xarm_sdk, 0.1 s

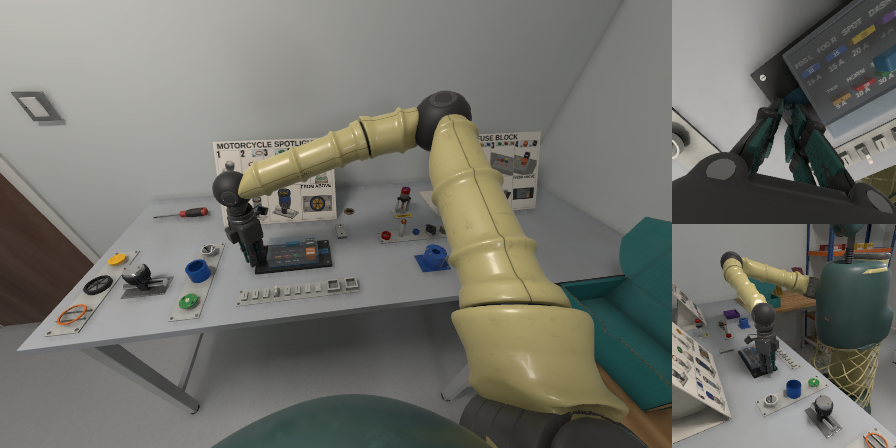R 649 40 33, 0 0 -100, -89 -45 0, 15. Base. Head -20 39. Camera 131 -30 534, 73 -27 -63, -34 -94 0
arm.set_servo_cartesian([649.5, 39.6, 33.5, -179.9, -0.2, -63.5])
arm.set_gripper_position(112)
base.move(0.0, 0.0, 0.0)
head.move(-20.0, 39.0)

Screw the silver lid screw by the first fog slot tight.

arm.set_servo_cartesian([642.6, 34.5, 33.3, -179.9, -0.1, -38.0])
